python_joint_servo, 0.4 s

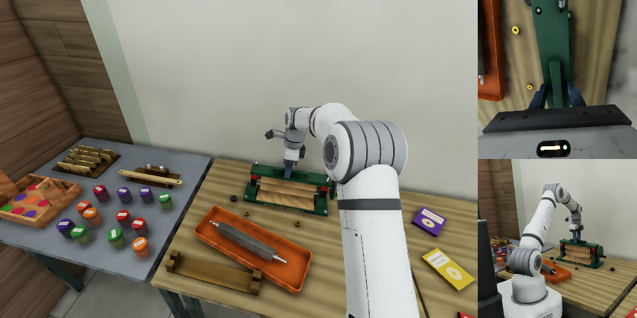R joints -27 44 72 0 64 104, 642 294 164, 0 0 -100, 98 22 0, 41. Torso joints 481. Camera 1 188 728, 69 34 -63, 44 -90 0
arm.servo_j([-0.467, 0.766, 1.265, 0.002, 1.114, 1.816])
arm.gripper.move(0.041)
torso.move(0.481)

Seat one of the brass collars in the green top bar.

arm.servo_j([-0.467, 0.751, 1.250, 0.005, 1.143, 1.814])
